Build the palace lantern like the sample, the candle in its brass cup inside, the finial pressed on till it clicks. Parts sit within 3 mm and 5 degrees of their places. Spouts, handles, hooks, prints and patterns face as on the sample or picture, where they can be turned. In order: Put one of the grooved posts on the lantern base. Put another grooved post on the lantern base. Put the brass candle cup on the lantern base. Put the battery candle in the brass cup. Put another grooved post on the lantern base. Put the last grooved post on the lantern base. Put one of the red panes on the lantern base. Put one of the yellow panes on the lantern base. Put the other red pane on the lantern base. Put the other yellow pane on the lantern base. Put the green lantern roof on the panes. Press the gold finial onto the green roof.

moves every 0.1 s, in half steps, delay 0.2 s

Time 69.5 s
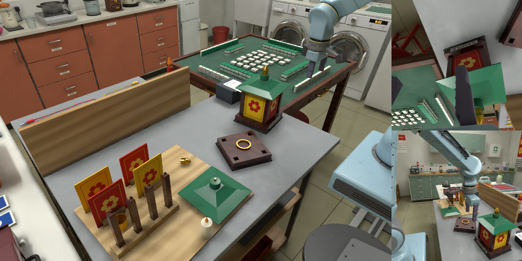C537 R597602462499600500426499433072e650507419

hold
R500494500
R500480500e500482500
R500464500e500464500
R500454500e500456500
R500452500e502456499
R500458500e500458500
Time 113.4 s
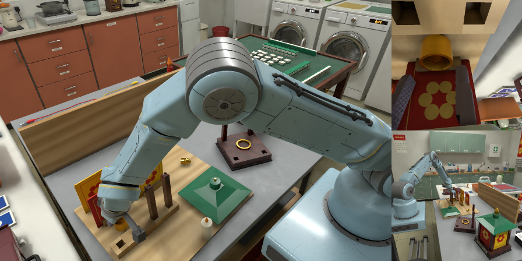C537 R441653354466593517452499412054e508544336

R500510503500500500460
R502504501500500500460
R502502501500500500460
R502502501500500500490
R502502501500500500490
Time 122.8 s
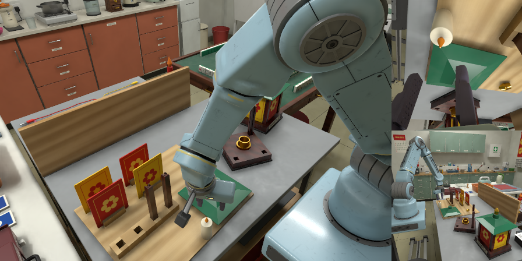C537 R501639355504598517403500523044e532518324

R498516499
hold
hold
hold
R500500500
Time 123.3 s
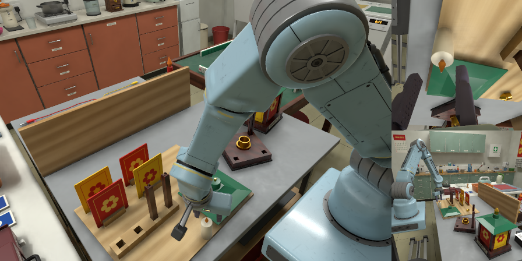C537 R500644352504599516403500523044e528522322

hold
R500508500
R500520500
R502532501
R503538500
R506532499
R503520500500502500460
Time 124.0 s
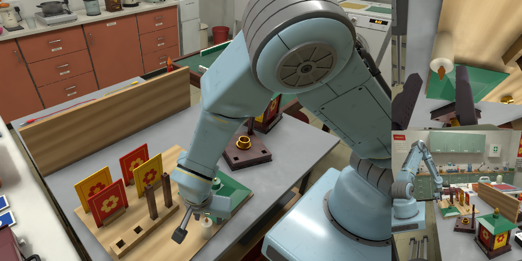C537 R500647352504599516403500523044e525524323

R503510500500500500460
R501506498500500500460
R503502500500500500462
hold
R500500500
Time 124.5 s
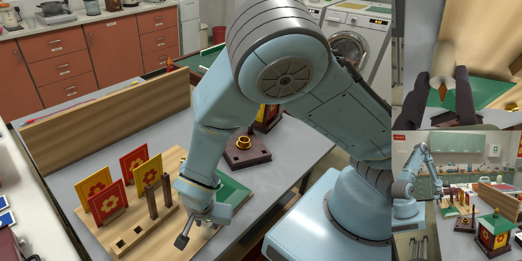C537 R500653352504599516403500524029e521527324

hold
hold
hold
R500488500
R500474500
R502450504
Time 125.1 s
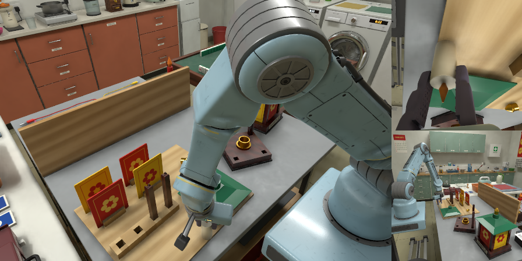C537 R501653352504599516403500524028e522527324

R507430515500498500500
R515420535500496500500
R522418555502494501500
R530428575502494501500
R536446587500494500500
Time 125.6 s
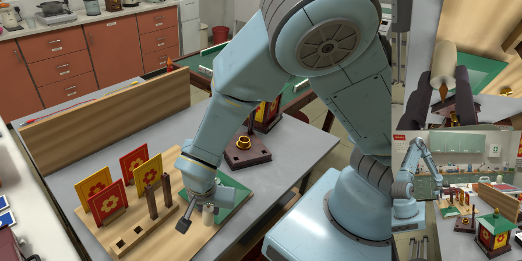C537 R502639356503599516402500522028e532517325

R541464595501494498500
R541476598501494498500
R543484599500494500500
R543490602500494500500
R544496600500494500500
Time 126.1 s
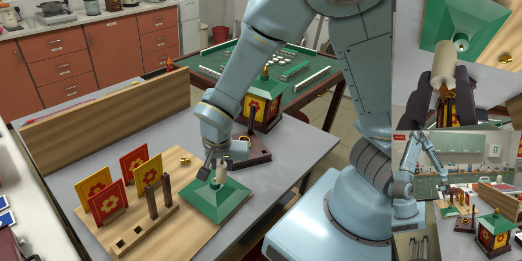C537 R512625379502599517401500516028e543506340

R543498602500494500500
R542500601502494501500
R543502602503494500500
R543506602501494498500
R542512601500494500500
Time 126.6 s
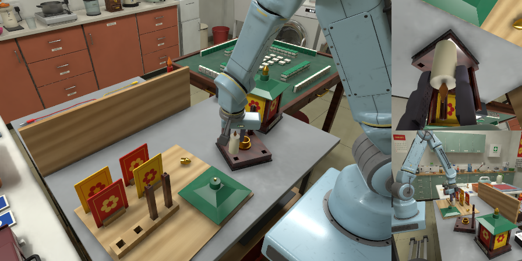C537 R524624407501599517400499510028e547505361

R540522592500494500500
R536532584500496500500
R526540560500498500500
R518544537500498500500
R507536517502498501500
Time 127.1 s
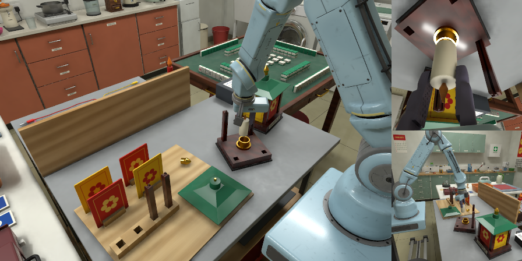C537 R535628433500599517400500504028e550510384

R503524507
R500510500
hold
R500500500
hold
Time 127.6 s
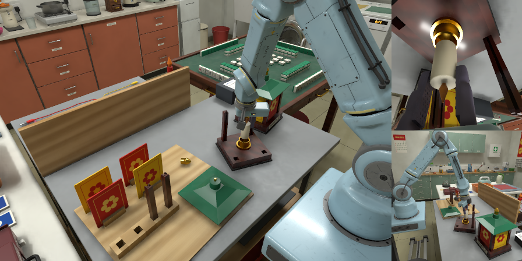C537 R537637438500598518400499503028e549515393

R500502500
R500508500
R502514501
R502518501
R500518500
